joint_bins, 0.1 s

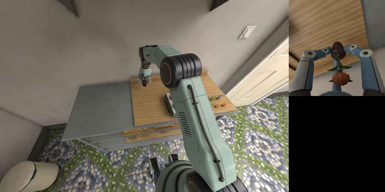R joints -9 44 61 -2 63 -24, 626 98 111, 5 1 -100, 84 55 4, 34, tips 0 -22 146, 25 15 146, -21 11 146. Torso joints 247. Base. Camera 48 198 668, 60 -10 -79, -16 -99 0

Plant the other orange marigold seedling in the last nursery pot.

130 122 138 128 124 142 34 128 129 128 128 128 128 128 128 128 128 128 128 128
